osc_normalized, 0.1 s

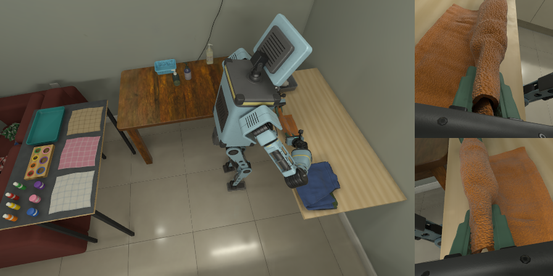R 332 -88 869, 1 88 -48, 100 -1 -1, 19. L 329 96 867, -1 -87 -49, -100 -2 5, 21. Base. Camera -341 -901 2207, 5 55 -83, 99 -15 -4

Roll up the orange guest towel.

[0.003, 0.002, 0.049, 0.054, 0.016, -0.014, 0.80, 0.002, 0.004, 0.044, -0.041, 0.040, 0.015, 0.79, 0.000, 0.000, 0.000]
